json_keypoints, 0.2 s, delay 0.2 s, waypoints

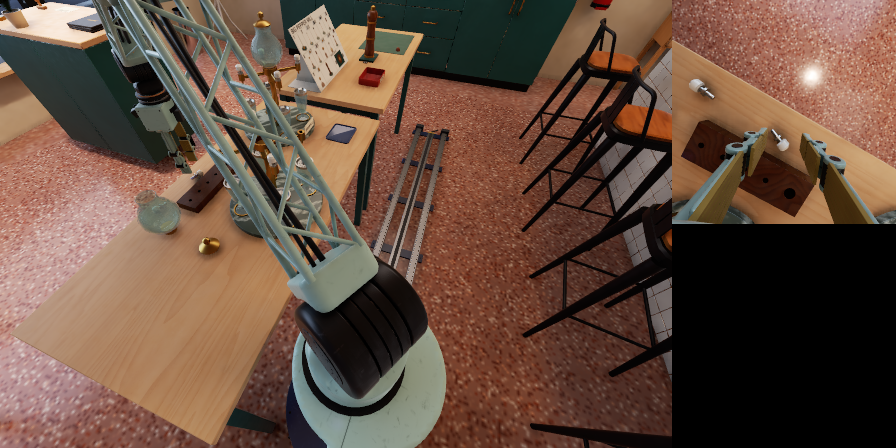R 826 -412 70, 0 0 -100, 40 -92 0, 60. Base. Camera 9 140 727, 24 -58 -78, -93 -38 0
{"arm": {"points": [825.3, -412.1, 190.2, 810.0, -375.4, 70.1, 841.6, -448.6, 70.2]}, "base": [0.0, 0.0, 0.000]}

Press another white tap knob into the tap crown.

{"arm": {"points": [823.0, -414.3, 199.2, 806.5, -394.5, 79.2, 840.3, -433.7, 79.2]}, "base": [-0.3, 0.1, -0.001]}
